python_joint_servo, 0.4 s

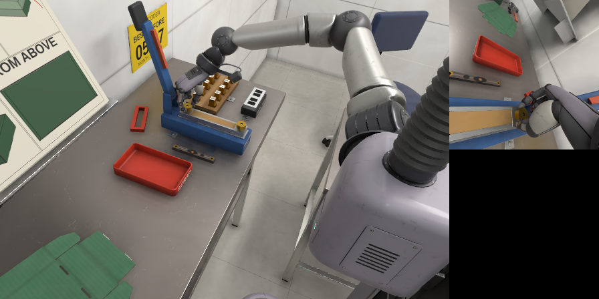R joints 132 66 33 92 -47 -43 -47, 512 -278 78, -1 0 -100, 68 74 0, 7, tips 3 26 103, 16 52 104, 5 38 53, -9 36 47. Torso joints 695. Base. Camera 187 395 645, 21 -69 -69, -92 -38 10
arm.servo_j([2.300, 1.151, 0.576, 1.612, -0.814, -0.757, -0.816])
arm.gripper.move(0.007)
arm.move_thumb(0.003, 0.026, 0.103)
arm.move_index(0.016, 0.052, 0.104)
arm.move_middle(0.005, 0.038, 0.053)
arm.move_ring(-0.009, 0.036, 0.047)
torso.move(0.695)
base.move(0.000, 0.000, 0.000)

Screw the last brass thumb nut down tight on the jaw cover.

arm.servo_j([2.297, 1.146, 0.580, 1.598, -0.811, -0.750, -0.814])
arm.gripper.move(0.002)
arm.move_thumb(0.013, 0.024, 0.104)
arm.move_index(0.014, 0.055, 0.104)
arm.move_middle(0.005, 0.037, 0.059)
arm.move_ring(-0.009, 0.035, 0.053)
